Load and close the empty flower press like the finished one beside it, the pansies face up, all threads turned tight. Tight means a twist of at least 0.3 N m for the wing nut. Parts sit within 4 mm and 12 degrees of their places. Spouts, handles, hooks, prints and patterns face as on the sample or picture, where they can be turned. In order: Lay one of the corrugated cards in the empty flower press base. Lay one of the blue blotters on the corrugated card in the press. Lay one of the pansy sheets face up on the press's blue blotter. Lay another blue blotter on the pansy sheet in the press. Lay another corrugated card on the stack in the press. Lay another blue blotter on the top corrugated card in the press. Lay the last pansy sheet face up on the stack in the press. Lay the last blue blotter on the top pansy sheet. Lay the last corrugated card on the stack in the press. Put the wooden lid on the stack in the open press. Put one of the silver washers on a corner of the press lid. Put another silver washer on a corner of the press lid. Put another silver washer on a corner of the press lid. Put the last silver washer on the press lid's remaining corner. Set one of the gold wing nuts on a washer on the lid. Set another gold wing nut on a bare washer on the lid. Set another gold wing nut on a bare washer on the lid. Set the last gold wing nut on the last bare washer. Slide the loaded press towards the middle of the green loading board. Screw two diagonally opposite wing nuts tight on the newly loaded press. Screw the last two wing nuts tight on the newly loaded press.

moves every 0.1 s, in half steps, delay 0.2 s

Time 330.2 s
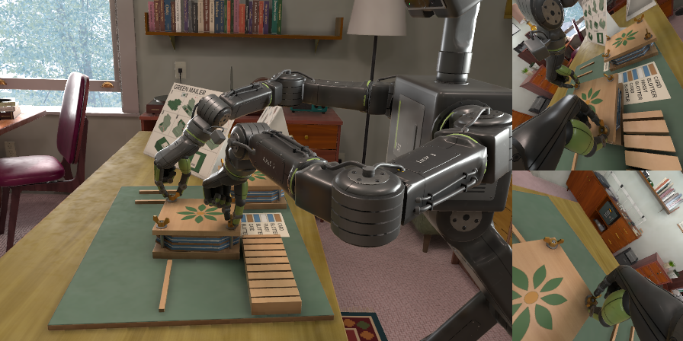C518 R451605517497599510404500473008t515531624i515563625m507544574r490540566l478539559e524549580 L489604481500600500548500412009t515470624i515436626m506456575r490460566l479461559e539561394

R503496504484602505500 L507500499502600523500t498498500
R504498505483604507500e486504435 L506500496503604524500
R504498505486604511500 L505500496509604522500
R505498503488604514500 L503498495513604522500e476510544
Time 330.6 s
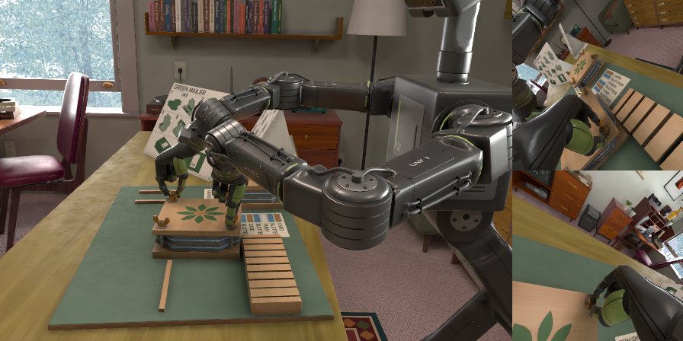C518 R451605518498600497415500553008t515531624i515563626m507544574r490540566l478539559e521549567 L490605481483598506467500406007t514469625i515437626m506456575r490460566l479461559e536565399

R507498499490604515500 L500498496517606520500
R507498499492602516500 L500500496520604514500t500499500e466492563
R507500499495576513500 L501500498516578508500t500499499
R504498500499536506500 L500498500506536505500
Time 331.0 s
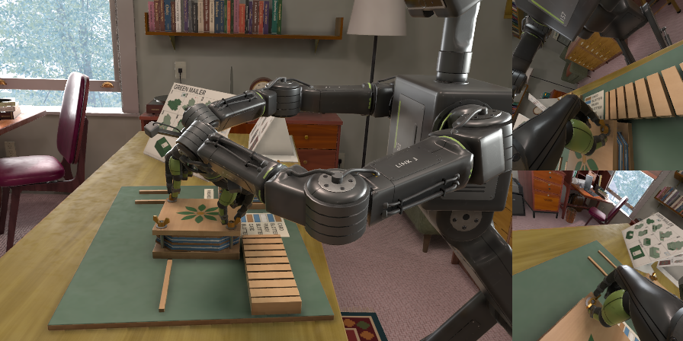C518 R452605518484599496476500597008t514530624i515563626m507544574r490540566l478539559e520552549 L490605480485593532410501456007t514469625i515438626m506456575r490460566l479461559e530566410

L502498501501508503500t500499499
Rt502501500i499500499 L504498502
hold
Rt502501500 Li500500499
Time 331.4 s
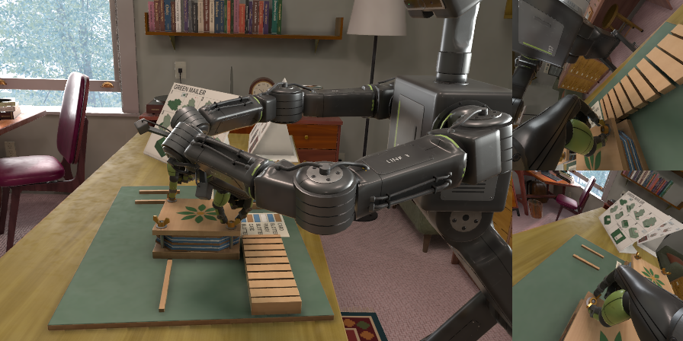C518 R452605518481598499492500600008t514531624i515563626m507544574r490540566l478539559e520553544 L490605480489592538404500471007t515469624i515438626m506456575r490460566l479461559e528566413

R502496501501490498500 L504496502496490498500
R499492502502448492500 L504492505488448494500
R498486504505404485500t502501500e497478595 L504486506480406490500e524488445
R500482504509386482500e502472602 L504482509479388485500t500501500e528480440
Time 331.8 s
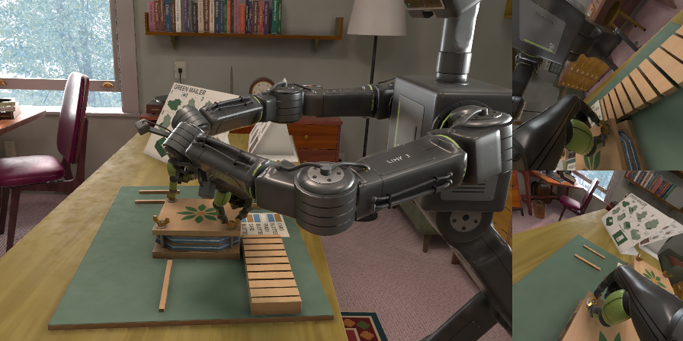C518 R451605517483598498484499599008t515531624i515563625m507544574r490540566l478539559e520553544 L490604480487593535407501463007t515469624i515438625m506456575r490460566l479461559e528565412

R501482503513384484500t499500500e508478590 L504480509483386480500i500499501e525476450
R500484500515388488500i500500501e512484578 L501482507489390477500e524478458
R501488498516390490500e512490564 L497484505494394477500e519476467
R501492498516396495500e514496556 L496490503500398478500e515474474
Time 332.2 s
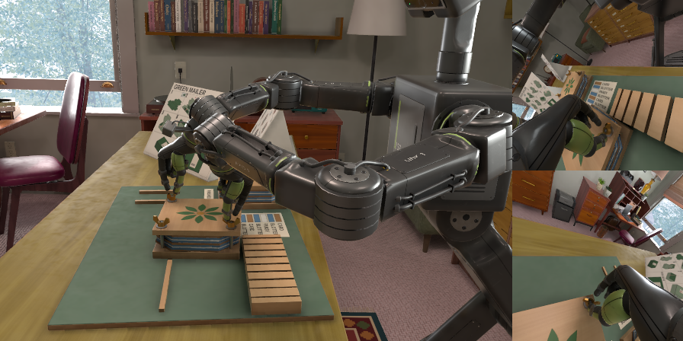C518 R451602518499600499411499546007t515532624i515563625m507544574r490540566l478539559e521547568 L490601481484599504472500404008t514469624i515437625m506456575r490460566l479461559e535561399

R503496499516400499500e513504549 L499496502505402478500
R504496497515404501500i500500499 L499496502506404479500
R505498498513404505500e511500535 L498496499510406480500e507494490
R506500501514406507500 L501500498514408482500e506530496
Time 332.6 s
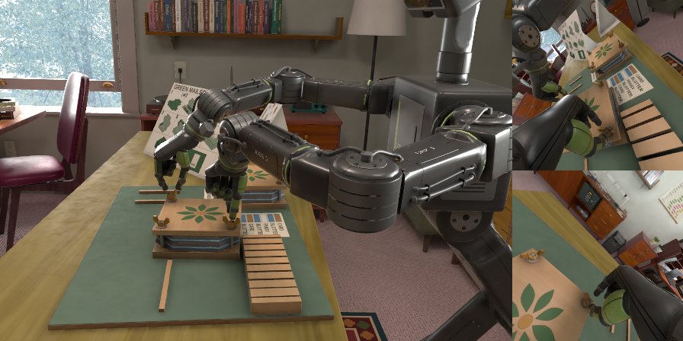C518 R451601517497599511404500473007t515531624i515563626m507544574r490540566l478539559e524547579 L489600481499600500543500410008t514469624i516437626m506456575r490460566l479461559e538555394

R505498503512410511500 L502500496514412485500e505562503
R506498501511414510500 L500498496514416489500e505578512
R505498503508416511500 L500498496517416493500
R505498503504416513500 L502498496518416496500
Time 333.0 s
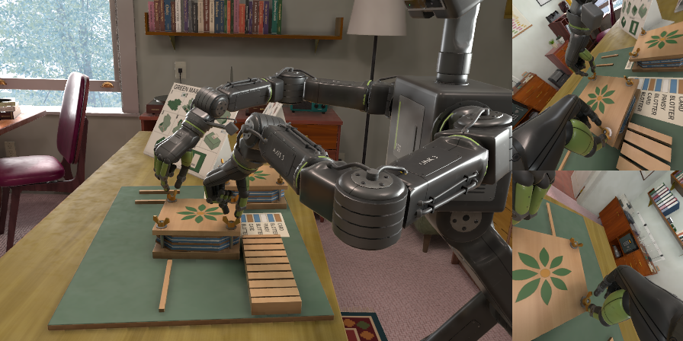C518 R452601517482598513441500419007t515531624i515563625m507544574r490540566l478539559e526549585 L489600480507599513589500455008t514469624i516437626m506456575r490460566l479461559e540566394

R506502505504416513500 L505500498517418497500
R504498505503412515500e494554472 L505500498518416500500
R504498505499408515500e487556451 L507500499519412503500
R505504507497410514500 L507502499519414507500
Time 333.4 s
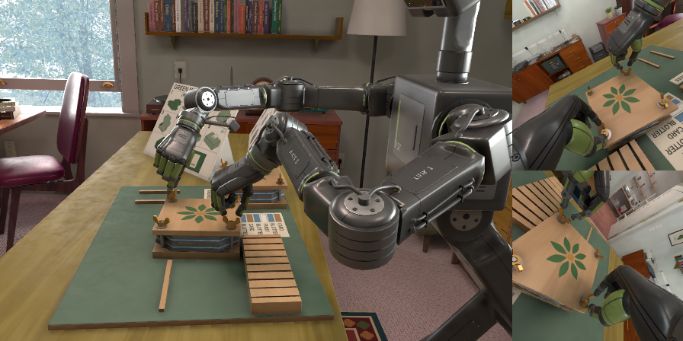C518 R452600518469595503492500400007t515531624i515563625m507544574r490540566l478539559e526555585 L489600480498596526600500507008t514469624i516437626m506456575r490460566l479461559e539570396

R503514504497440510500 L506514501511444505500
R503526499500482504500 L504530500502482501500
R502522496504532497500 L500524500491534495500
R502506496505572489500 L497508501484580492500e525472447
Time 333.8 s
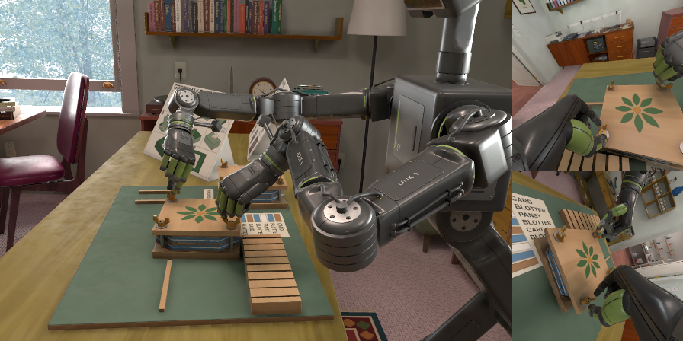C518 R452604518465592483542499409007t515531624i515563625m507544574r490540566l478539559e524563575 L489603480480593531584500554008t515469624i516437626m506456575r490460566l479461559e536578406

R502498496503590486500 L495496502480598495500e524458445
R501494494498590486500 L496494503479598498500
R498496495496588487500t501500500 L498494504479598503500
R497496496493586487500e499476506 L500494504481596506500
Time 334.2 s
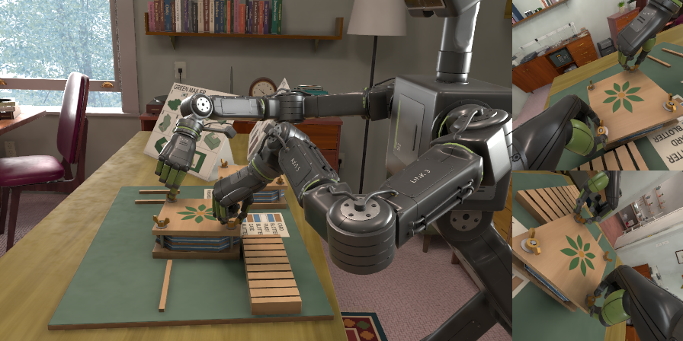C518 R452605518469595503492501400008t514531625i515563625m507544574r490540566l478539559e526563582 L489605481500597525600500502008t516470624i515437626m506456575r490460566l479461559e539573398

R497496496493584487500i500499501 L502494505484596510500t499499500
R498496499490586488500 L503494504484596514500t499498500
R497498501488590492500e489482478 L503496504486598518500
R499498502486592493500 L504496505490600520500
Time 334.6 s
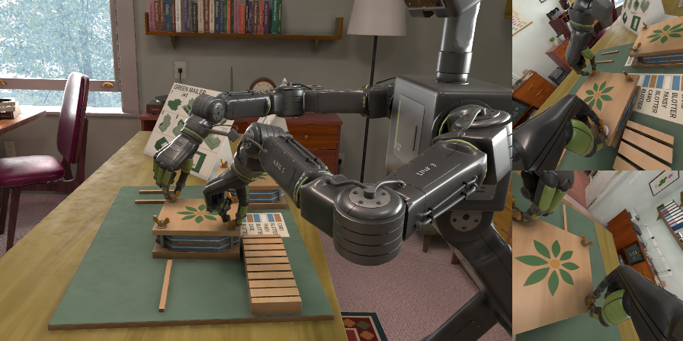C518 R451605517487598514429500430009t514530625i515563626m507544574r490540566l478539559e526558584 L489605481505600505571500430009t516470624i515436626m506456575r490460566l479461559e540567394

R499498502485592495500 L505496503494600521500i500502499
R499498502484592496500t501502499i499500499 L506498501496600525500
R500498504485594499500 L507498499501602525500
R503498504483596503500t502502499e486500448 L506498496503604524500e479504532
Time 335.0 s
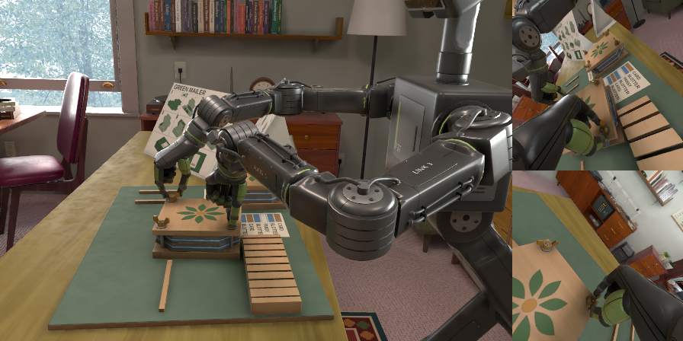C518 R451605517498600509402500482009t514530625i515563626m507544574r490540566l478539559e524556580 L489605481493600499514500401008t516469624i515437625m506456575r490460566l479461559e538567396

R503496504484600505500 L505500496510610525500
R504496505485602508500 L503500495515614523500t499499500
R506498501485604512500 L501500494520616519500
R506498501488604514500e493508413 L499500493520606514500
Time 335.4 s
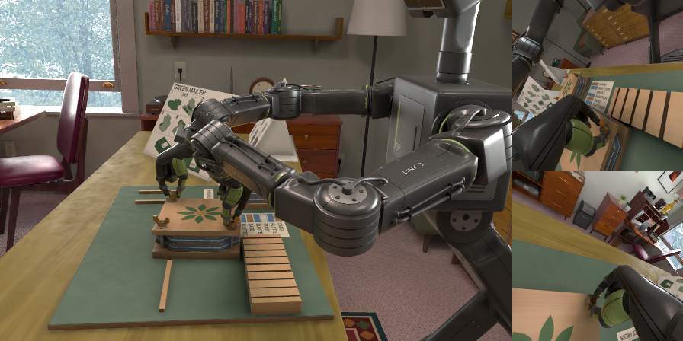C518 R451605518497600496420500560008t515530624i515563625m507544574r490540566l478539559e521558565 L490605480480596520431501427007t515469624i515437625m506456575r490460566l479461559e533570405

R507498499492604516500 L499498497513566509500t499499500
R505498498495590515500t502502500e502490407 L502496501504518502500
R503492499499516502500 L505492503489458495500i500501501
R499484502504434488500e498478562 L506486505480412490500e523494446
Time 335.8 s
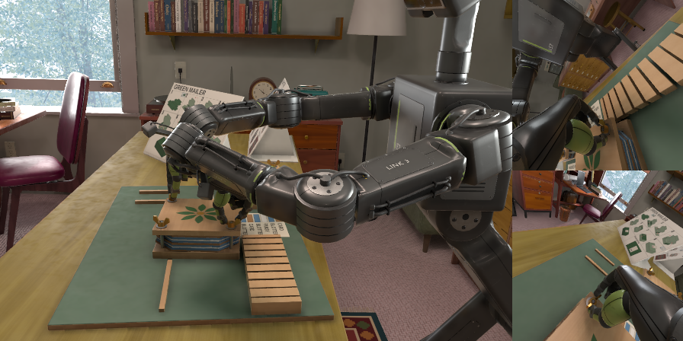C518 R452605518484599496474500596008t515530624i515563625m507544574r490540566l478539559e520559552 L489605480489592537405501470007t515469625i515438625m506456575r490460566l479461559e529569414

R499486506508396484500e501480595 L506484510479392485500i500499500e529490438
R500486504510388485500t500500501e507488589 L504482511482388482500t501501500e525482447
R500486500514390487500t499499500e510494577 L500484509489390478500
R499484497516392490500 L497484505494392477500
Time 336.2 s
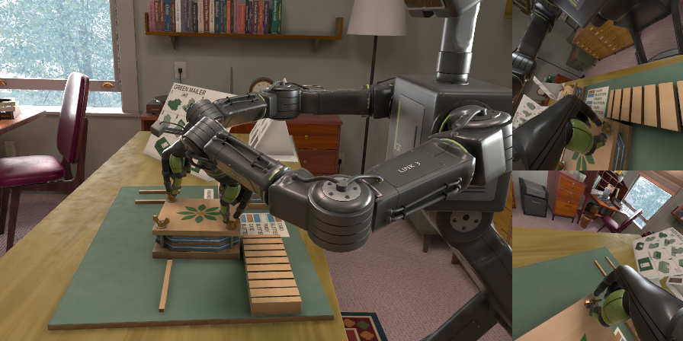C518 R451603518495600496427499568007t517532624i515563625m507544574r490540566l478539559e520554563 L490602481481598511450500414006t514468625i515438625m506456575r490460566l479461559e534567402

R502488496517394493500t499499500 L497488501498394477500
R504492497517396497500 L497492501503396477500
R505498498515398501500e513502545 L499498502507398477500
R504500500516400504500 L500498500511400479500e512514490
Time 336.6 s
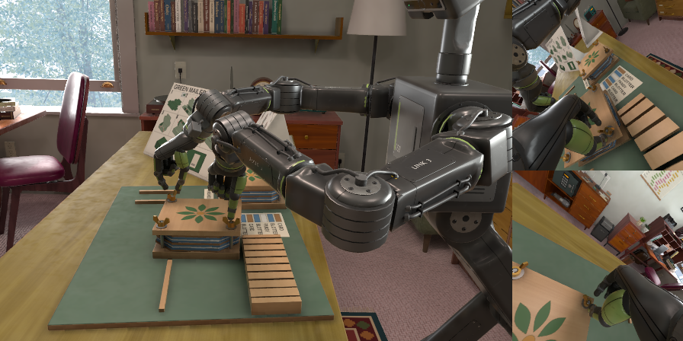C518 R451601517500600507400500495008t516531624i515563625m507544574r490540566l478539559e523553576 L489600480495600499526500403007t515469625i515437625m506456575r490460566l479461559e538564396

R504500500514402507500 L499498497514402482500e510550503
R506502501512406508500 L500502496516406486500e509558509
R506496501510412512500 L500498496517410488500
R505496503507414513500 L502498496518412491500
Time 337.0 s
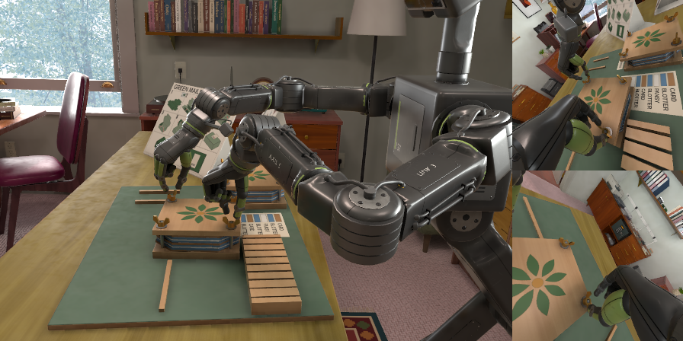C518 R452601517489598514423500437008t515530625i515563625m507544574r490540566l478539559e525554582 L489601481506600508578500438007t515469625i515437625m506456575r490460566l479461559e540568395

R507500504507412513500 L504498497518412496500
R506500505504412513500 L505498498519412498500
R506500505502410514500 L508500497519412503500
R504498506498408517500 L507500499520410505500
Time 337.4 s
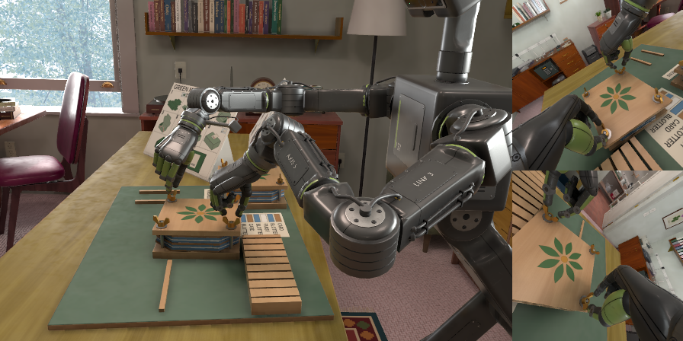C518 R452601517471596505484500401008t515530625i515563625m507544574r490540566l478539559e526559584 L489600480498596526600500507007t515469625i515437625m506456575r490460566l479461559e539575399

R503500504496412516500 L507504499519412507500
R504516502499444511500 L506518501511444505500
R503528499501486503500 L504530502502488501500
R503522499503536495500 L500522500491538495500
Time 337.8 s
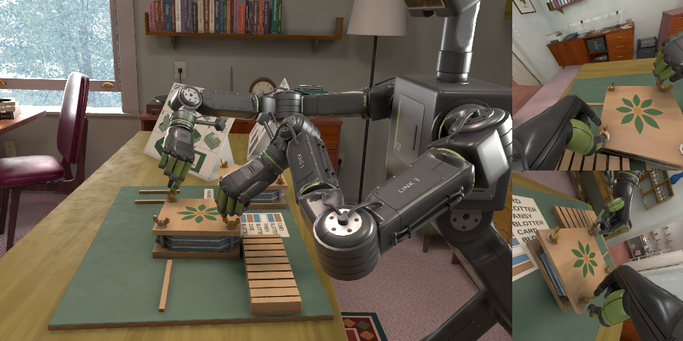C518 R452601518465592485538499407008t515530625i515563625m507544574r490540566l478539559e524562577 L489601480478592532582500557008t515469625i515437625m506456575r490460566l479461559e536581407

R503506495504574488500 L496506498482578491500
R501496494503588486500 L496496500479594494500
R499496493500588487500 L498494504479594496500
R498496495496588487500 L498494504479594501500
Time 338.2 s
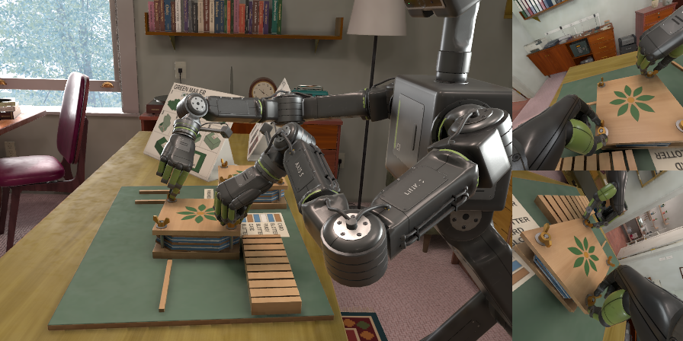C518 R452606518469595501498500400009t515530625i515563625m507544574r490540566l478539559e526564582 L489605480495596528598500518008t516470625i515437625m506456575r490460566l479461559e540579400

R499496497493586487500e499498502 L498494504482594504500
R499496497490588488500t500502499e497522487 L500496504483594507500t498499499i500501500
R498498499488594487500 L502496505483600512500
R497498501488600489500 L504494505485604517500
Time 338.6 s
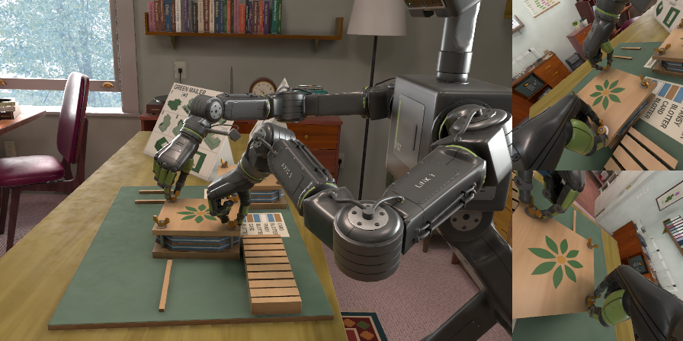C518 R452605517483598513439500421009t514530625i515563625m507544574r490540566l478539559e527564584 L489605481507599511588500452008t516470625i515437625m506456575r490460566l479461559e541573395

R496496503486600493500t502502500 L504494505487606520500t498499500
R498496504487586495500 L505496503491606522500
R499496502492548498500 L506496501494606524500
Ri500500501 L506498501498590521500i500502500
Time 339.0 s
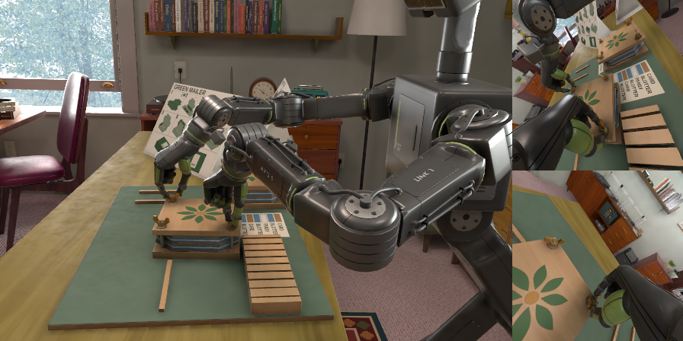C518 R451605517497599510404500472008t514530624i515563625m507544574r490540566l478539559e525565579 L489605481498600499538500407008t515470624i515437626m506456575r490460566l479461559e540571396

L504498502501550512500
hold
hold
Ri500500499
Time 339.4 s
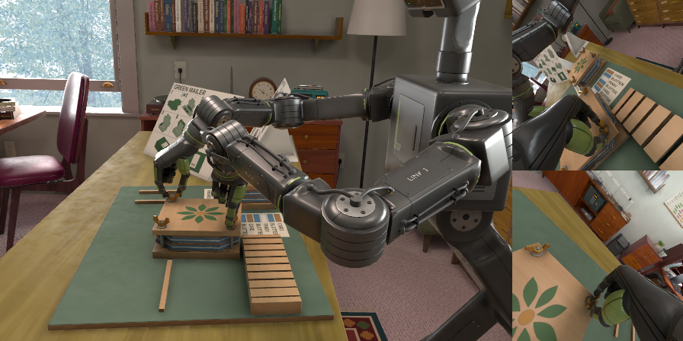C518 R451605517499600508401500485008t515530625i515563626m507544574r490540566l478539559e524565577 L490605481487599502487500401008t515470625i515437626m506456575r490460566l479461559e537572400

Rt502503500
Lt499498499
R503498499 Li500501499
hold
R503498499t502502499i500499500
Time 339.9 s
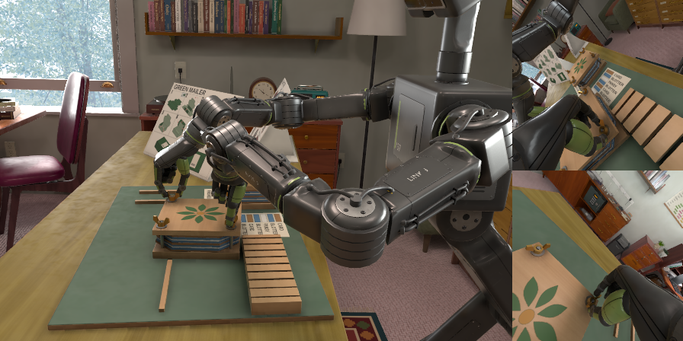C518 R451605517499600508401500485008t515531625i515563625m507544574r490540566l478539559e524565577 L490605481487599502488500401008t515470624i515438626m506456575r490460566l479461559e537572400

hold
hold
hold
R502502501493546501500t501506499i500495499r500500499 L503500499498546499500
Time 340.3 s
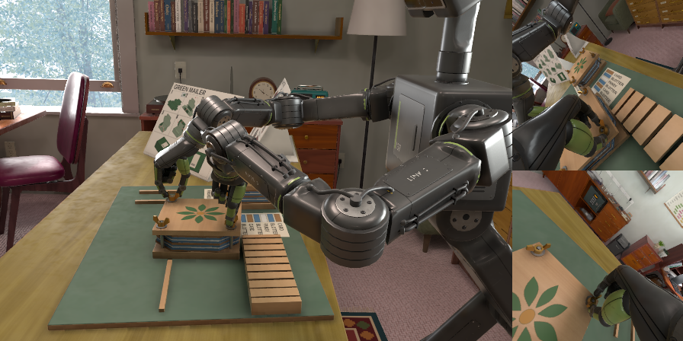C518 R451605517499600508401500485007t515531624i515563625m507544574r490540566l478539559e524565577 L489605481487599502488500401007t515469624i515438625m506456575r490460566l479461559e537572400

R503506504486592502500t501516495i502485495m500500498r500500497l501500498 L501504498499594497500
R503506504482610504500t503525490i505476489m500500497 L498504499504614502500t500498500e452484581
R503504504483604507500t504524490i505476489m500500497r500500497l501501497 L498500499508606506500
R505502503490566506500t505520492i503481492m500500497r500500497 L502498501506566505500i500500501
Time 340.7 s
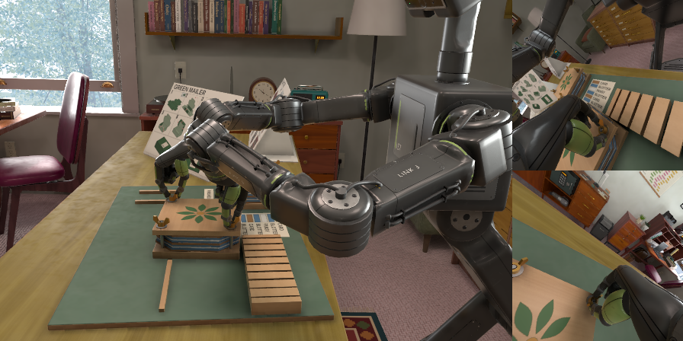C518 R451606517500600501404500527001t514535623i516559624m507544573r490541565l479539558e523566572 L490606481490599507446500416007t514469624i515438625m506456575r490460566l479461559e533571407

Rt504516494i503484493m500500497r500500497l501500498 L504498502501526503500
R504504500t504514495i503486494m500500497r500500497l500500498 L502498501t499500500i500499500
Rt504511496i502489495m500500497r500500497l500500498
R504504500500508500500t503503499i501496499m500500497l500500498
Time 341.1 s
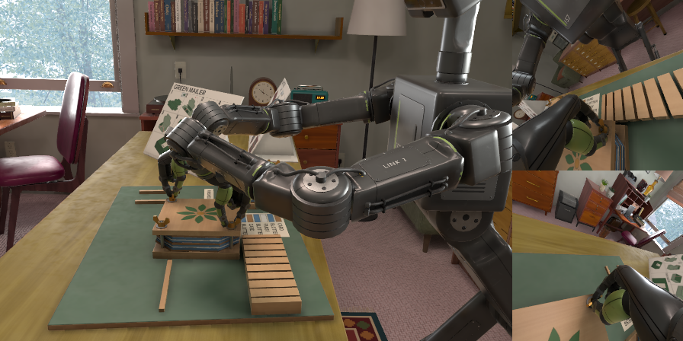C518 R451606517496600496421499562000t513541622i517554623m507544569r490540561l479540555e522567563 L489606481491599514417500444007t516469624i515438626m506456575r490460566l479461559e528569417

R504506500495546504500t502494501i499504501m500500497r500501497l500501498 Lt498500500
R506506501490588511500t502493502i499505502r500501498
R507506499490608515500t502493503i499506502m500500501r500501501l500500501e498492402
R508506497492604516500t502497502i499502501m500500503r500500503l500499503e500476399
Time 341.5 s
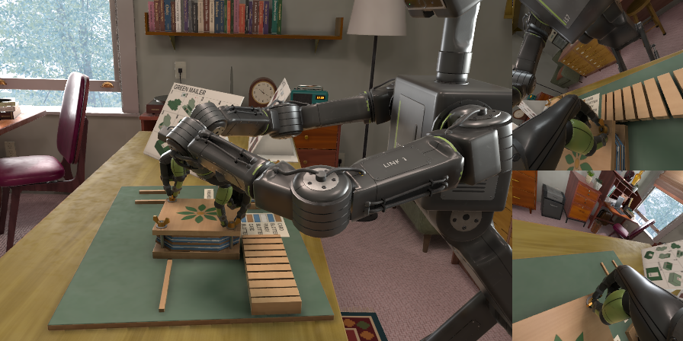C518 R451606518490599494445499584000t513540622i517555623m507544565r490541558l479541553e521568555 L489606481491599514417500444007t516469624i515437625m506456575r490460566l479461559e527569417

R507506499497566510500t502503500i500496499m500500502r500500502l500500502
Rt502501500m500500499r499501499l500501499
R505506503500506500500t502499501i500498500m500500497
Rt501495502i499502501m500500498
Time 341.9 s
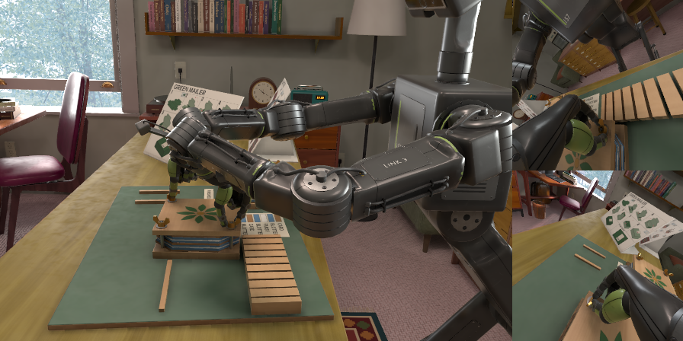C518 R452606517481598499491500600000t514541622i516555624m507544568r490541560l478540555e521564542 L489606481491599514417500444007t515469624i515437625m506456575r490460566l479461559e527569417

Rt501494502i499504501m499500502r500499502l501499502
Rm499501503r500500502l500500502 Lt498501500
R503506499t500493502i499505501m500501503r500500502l500500502e500492496 L504496502i500499500
R502502501499492497500t501491502i499507501m500501503r500500503l500500502e496488507 L504494502500492500500
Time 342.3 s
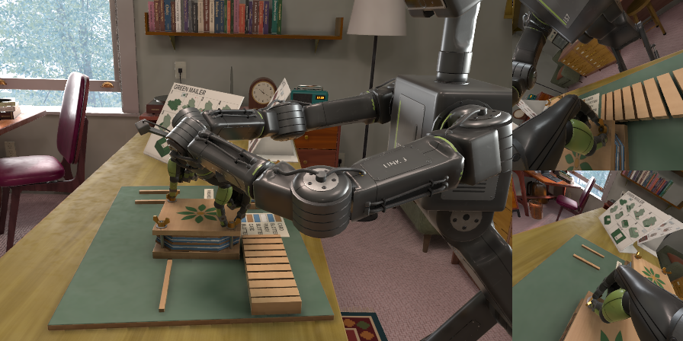C518 R452606517480598499492499600000t514541623i516555624m506544567r490541560l478540555e522564542 L489606481491599514417500444008t515469624i515437625m506456575r490460566l479461559e527569417

R499496502502456492500t501489502i499508501m500498505r500501503 L504488502497456496500t499501500
R498488504505418487500t501491501r500500502l500500502e493496584 L503482504492418494500
R499484506508398484500i499505501m500499504r500500502e498490597 L503480504492398489500
R500480504511392483500i500502500l500500501e504488589 L504482505495390488500t501500500
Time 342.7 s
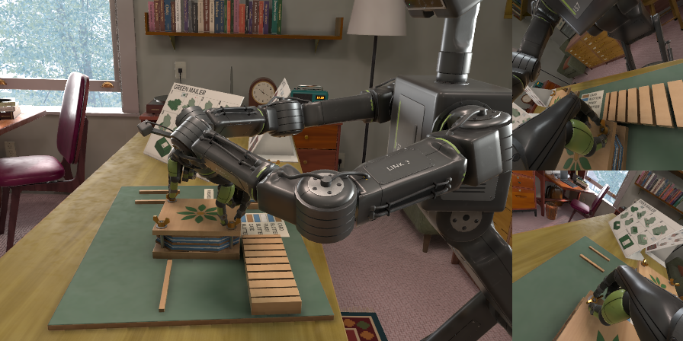C518 R451605517485599496470499596006t515532624i516562625m506544572r490542563l478540557e521563546 L489604481490599510432500427009t514470625i516437625m506456575r490460566l479461559e529569414

R502484501514392487500l501500501e508492578 L503484504497392487500
R501486498513398491500i500499500r500499501e511500566 L501486503499398488500
R501488498514400494500l501499501e514500561 L499488502502400487500
R500494500515400497500r500499501e515502555 L500494500506400488500
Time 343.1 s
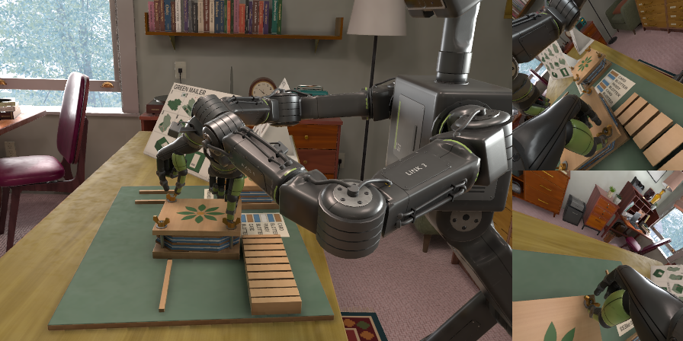C518 R452601517499600500407499538009t515530624i516564625m506544574r490541565l478540558e522561569 L489601481496600499513499401009t514471625i516436625m506456575r490460566l479461559e537568399

R502498501513402500500r500499501 L501498498509400487500e513512488
R504498500513400502500l500499501 L499498497514398485500
R506498501512398504500 L499500497519396485500
R506500501508402506500 L502498496522400489500
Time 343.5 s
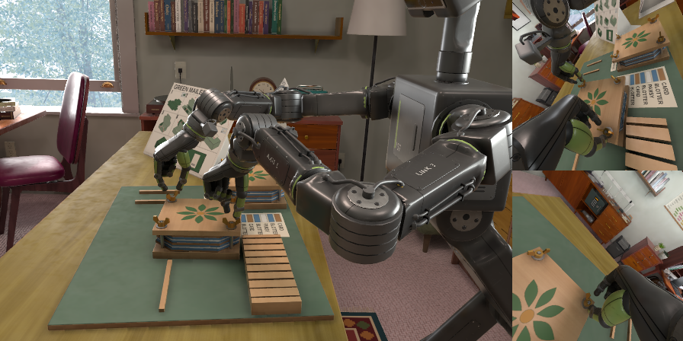C518 R452601517496599510406500465009t515530624i515564625m506544574r490540566l479539559e525561580 L489600481505600506577500436009t515471625i516436625m506456575r490460566l479461559e540569395

R504500502507406508500 L504498497522404493500
R505498503507408508500 L505500496521408497500
R505498503504408509500 L506500496521408502500e483522534
R505498503504412511500 L505500498519412503500
